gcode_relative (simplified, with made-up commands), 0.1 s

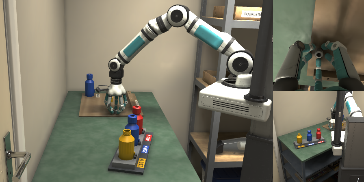R 653 147 31, 0 0 -100, -5 -100 0, 40, tips 0 -28 147, 27 -9 147, 17 23 147, -16 23 146, -27 -9 147. Base. Camera -265 1391 581, 51 -81 -27, -84 -55 4

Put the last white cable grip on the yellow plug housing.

G91 G1 X0.0 Y0.0 Z0.0 A0.0 B0.1 C0.3 S33.5
M100 (thumb) 0.0 3.6 0.0
M100 (index) -3.4 1.5 0.0
M100 (middle) -1.9 -3.0 0.0
M100 (ring) 1.9 -3.4 0.9
M100 (little) 3.4 1.0 0.0
